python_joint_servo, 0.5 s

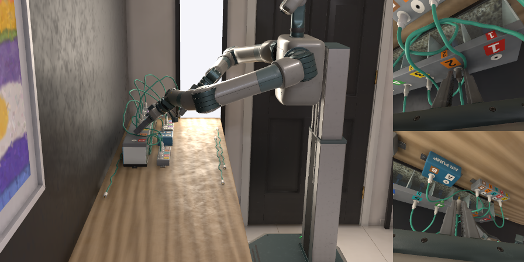R joints 71 62 -93 133 29 -55 63, 588 -218 178, 65 31 -70, -43 91 0, 10. L joints 74 18 -93 87 33 -56 67, 792 -28 138, 68 -25 -69, 34 94 0, 22. Torso joints 781. Base. Camera 536 2262 827, -1 -96 -29, -100 1 1
right.servo_j([1.235, 1.083, -1.615, 2.317, 0.514, -0.952, 1.102])
right.gripper.move(0.010)
left.servo_j([1.295, 0.310, -1.632, 1.511, 0.572, -0.971, 1.169])
left.gripper.move(0.022)
torso.move(0.781)
base.move(0.000, 0.000, 0.000)

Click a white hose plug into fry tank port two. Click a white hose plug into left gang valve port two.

right.servo_j([1.233, 1.083, -1.616, 2.317, 0.512, -0.951, 1.103])
right.gripper.move(0.000)
left.servo_j([1.334, 0.375, -1.636, 1.740, 0.599, -1.121, 1.246])
